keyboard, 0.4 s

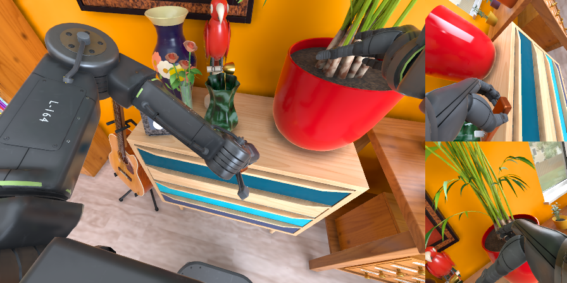R 220 121 312, -46 38 80, 85 -6 52, 81, tips 13 -10 103, 18 89 104, 3 90 105, -11 90 102, -24 88 86. L 84 448 290, -18 94 29, -85 0 -53, 21, tips 15 -22 104, 22 -56 105, 8 -56 106, -8 -35 47, -18 -35 43. Camera 1371, 0 76 65, 100 0 0

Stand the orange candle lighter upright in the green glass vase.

L> a1 r70 w11 k6 q7 l7 x18 middle 0 1 -1 ring -1 -1 0
